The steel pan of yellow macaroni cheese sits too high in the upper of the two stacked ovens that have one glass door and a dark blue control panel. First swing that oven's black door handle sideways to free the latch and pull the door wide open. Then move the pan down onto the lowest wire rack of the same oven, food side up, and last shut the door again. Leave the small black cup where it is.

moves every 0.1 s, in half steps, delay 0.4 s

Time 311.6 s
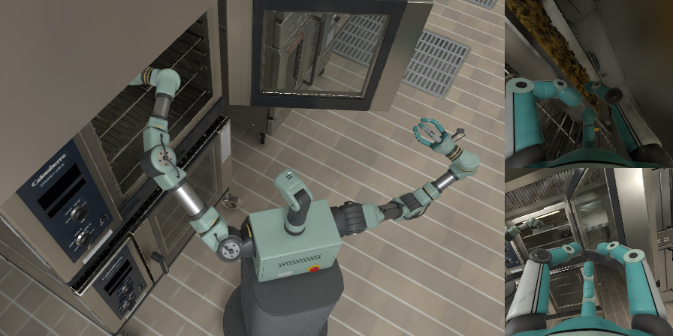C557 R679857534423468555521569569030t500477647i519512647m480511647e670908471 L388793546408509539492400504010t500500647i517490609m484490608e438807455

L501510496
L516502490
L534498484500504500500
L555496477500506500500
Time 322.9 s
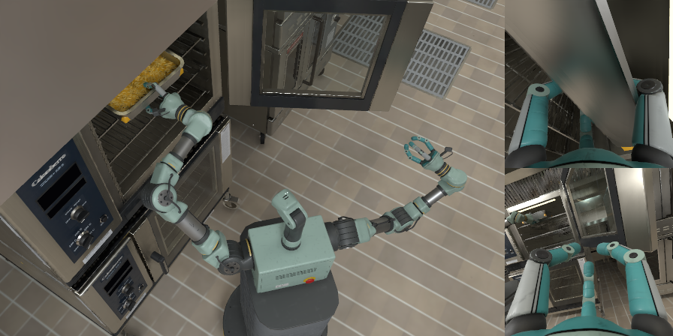C557 R679887534423468555521569569030t500477647i519512647m480511647e670939471 L421809530419501559499400501038t500533644i516482643m484482643e439825433

Lt500501501i506505501m495505501
Lt500501500i506505501m494505501
L498498496i506505501m494505501
hold
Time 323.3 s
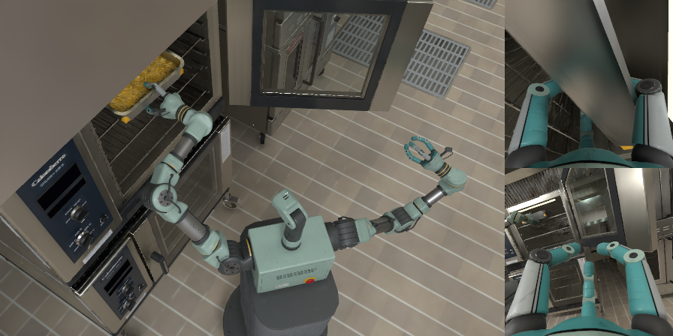C557 R679887534423468555521569569030t500477647i519512647m480511647e670939471 L421809530419501559499400501043t500535646i518481645m481481645e439825433

Lt500499500i505505501m495505501
Lt500499500
L499498494
Lt500499500m497504500
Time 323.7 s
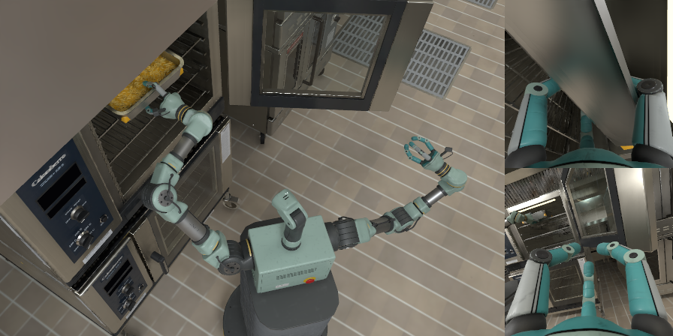C557 R679887534423468555521569569030t500477647i519512647m480511647e670939471 L421809530419501559499400501049t500538646i522480646m478480646e439825433

L499494494503500503500
L502484494505500507500i502504500
L502474494508500509500t500499500
L503466493508500512500m499505500
L503462493510500513500t500498499i500508499m500508499e508492499
L503460493510500513500t500496500i499512499m501511499e513490497
L503464493510500510500t500495499i498515498m502514498e513490497
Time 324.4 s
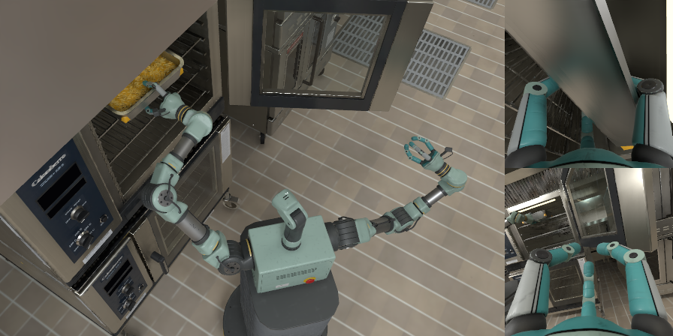C557 R679887534423468555521569569030t500477647i519512647m480511647e670939471 L421808530419500559500400500053t500539647i525479647m475479646e439825433

L503470490t500491498i495520497m505519497
Lt500491498i492518497m508518497
L502480494505500507500
L501484496t500495499i493517497m507517497
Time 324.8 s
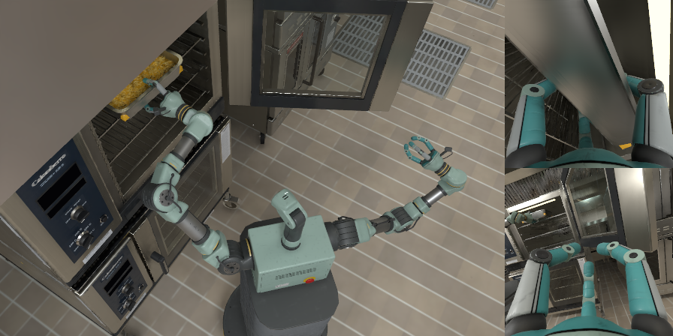C557 R678887534423468555521569569030t500477647i519512647m480511647e670939471 L422805530419494559505400497060t500539647i525472646m475472646e440824432

L500486497505500507500i494517497m506517497
Lt500497500i496517498m505516498
L501490493505500507500t500498500i496516498m504516498
L501488493m504515498
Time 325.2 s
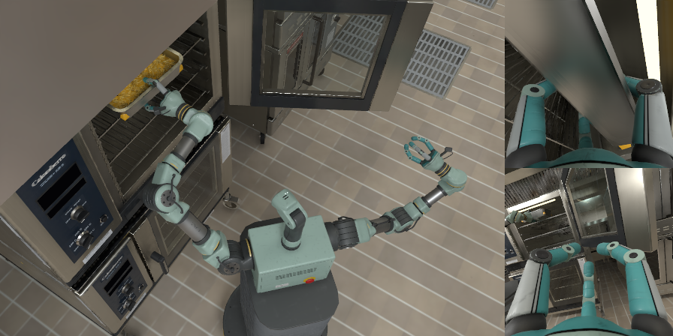C557 R678887534423468555521569569030t500477647i519512647m480511647e670939471 L422802530420492559507400495057t500536646i524472646m475472646e441823432

Li497516498
L505488494
L530490488503498505500t500496499i496516498m504516498
L559490481t500495499
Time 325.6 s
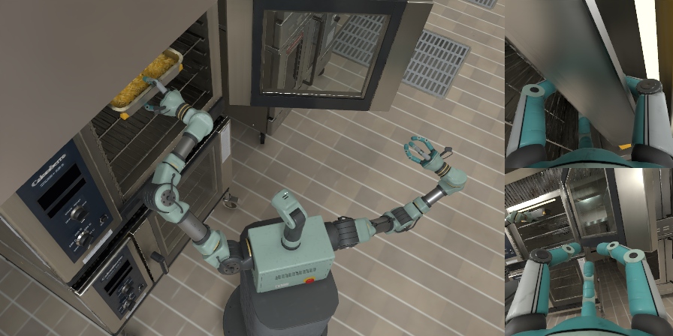C557 R678887534423468555521569569030t500477647i519512647m480511647e670939471 L422802530420491559508400494058t500537646i524472646m475472646e441823432

L588490471503496505500i495517498m505517498
L605488466505494504500
L611488464505492504500
L612492467505492504500
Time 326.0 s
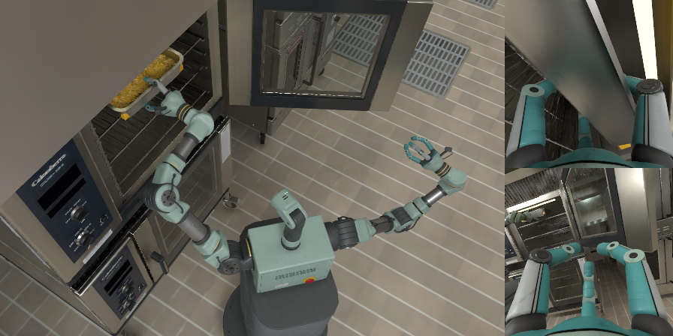C557 R678887534423468555521569569030t500477647i519512647m480511647e670939471 L423802529419490558508400494059t500537646i525472646m475472646e441822432

L602504470502492504500
L589524477502494504500
L561552488
L534574499
